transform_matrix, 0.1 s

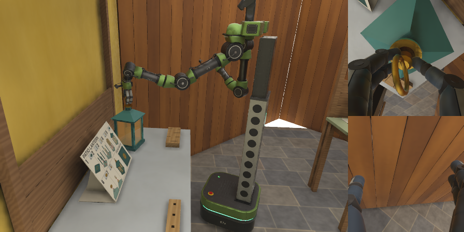R 519 -380 398, 69 -62 -37, -52 -79 33, 126, tips 0 -75 146, 12 74 147, -12 74 147. L 691 531 330, -6 5 -100, 83 -56 -7, 15, tips 0 16 144, 12 -16 147, -12 -17 146. Base. Camera -256 1855 875, 38 -85 -37, -91 -42 2
right matrix: 0.499 -0.521 0.692 0.519 0.035 -0.786 -0.617 -0.380 0.866 0.332 -0.374 0.398; gripper: 0.126; thumb: 0.000 -0.075 0.146; index: 0.012 0.074 0.147; middle: -0.012 0.074 0.147
left matrix: 0.561 0.826 -0.056 0.691 0.828 -0.559 0.050 0.531 0.010 -0.075 -0.997 0.330; gripper: 0.015; thumb: 0.000 0.016 0.144; index: 0.012 -0.016 0.147; middle: -0.012 -0.017 0.146
base: 0.000 0.000 0.000

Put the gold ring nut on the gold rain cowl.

left matrix: 0.560 0.826 -0.057 0.691 0.828 -0.558 0.050 0.531 0.010 -0.076 -0.997 0.329; gripper: 0.019; thumb: 0.000 0.019 0.144; index: 0.012 -0.018 0.147; middle: -0.012 -0.019 0.146
